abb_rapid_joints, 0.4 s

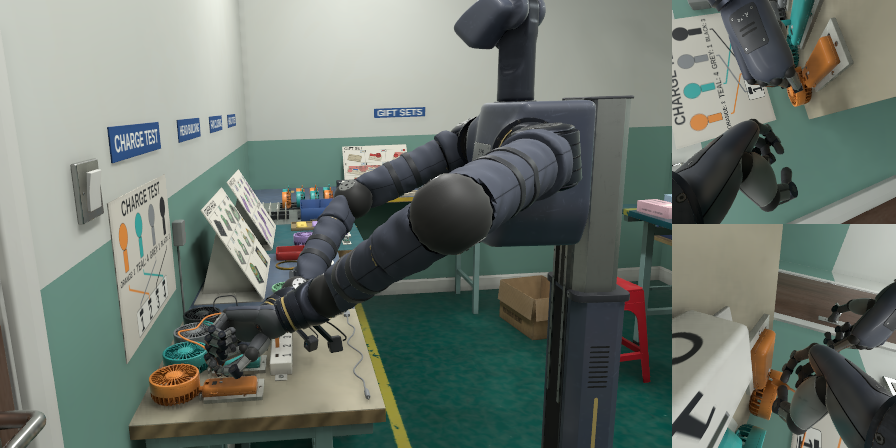R joints 68 -2 -112 59 -32 -22 51, 652 168 51, 89 10 -45, -8 99 6, 0, tips 20 36 106, 21 55 108, 7 46 63, -10 43 56, -22 42 51. L joints 83 55 -120 108 -9 -56 43, 611 316 115, 61 62 -49, -71 70 0, 11, tips 18 -28 106, 18 -65 108, 7 -44 74, -10 -40 66, -21 -39 60. Torso joints 709. Base. Camera 397 1113 521, 1 -98 -21, -100 -1 -3
T_ROB_R: MoveAbsJ [68.2,-1.6,-112.3,58.9,-32.0,-21.9,51.3], vmax, fine, tool0;
T_ROB_R: g_MoveTo 0.0;
T_ROB_R: Set_thumb [19.6,36.0,105.7];
T_ROB_R: Set_index [21.1,54.6,108.1];
T_ROB_R: Set_middle [6.7,45.6,62.6];
T_ROB_R: Set_ring [-9.9,43.2,56.0];
T_ROB_R: Set_little [-21.6,42.2,50.9];
T_ROB_L: MoveAbsJ [83.0,54.8,-120.0,107.6,-9.3,-56.3,43.2], vmax, fine, tool0;
T_ROB_L: g_MoveTo 11.3;
T_ROB_L: Set_thumb [17.5,-28.3,106.2];
T_ROB_L: Set_index [17.7,-65.2,107.7];
T_ROB_L: Set_middle [6.6,-43.9,74.5];
T_ROB_L: Set_ring [-9.9,-40.4,65.8];
T_ROB_L: Set_little [-21.5,-39.0,59.7];
Set_torso [708.9];
Set_base [0.0,0.0,0.0];

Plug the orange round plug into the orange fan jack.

T_ROB_R: MoveAbsJ [66.1,-1.6,-110.2,57.4,-34.2,-20.8,50.6], vmax, fine, tool0;
T_ROB_R: Set_thumb [20.6,44.4,101.3];
T_ROB_R: Set_index [20.6,44.1,100.9];
T_ROB_R: Set_middle [6.7,45.6,62.7];
T_ROB_R: Set_ring [-10.2,43.7,55.5];
T_ROB_R: Set_little [-21.2,42.2,51.0];
T_ROB_L: MoveAbsJ [82.8,54.7,-120.0,107.5,-9.4,-56.3,43.3], vmax, fine, tool0;
T_ROB_L: g_MoveTo 11.0;
T_ROB_L: Set_thumb [17.5,-28.1,106.3];
T_ROB_L: Set_middle [6.6,-43.9,74.6];
T_ROB_L: Set_little [-21.1,-39.1,59.1];
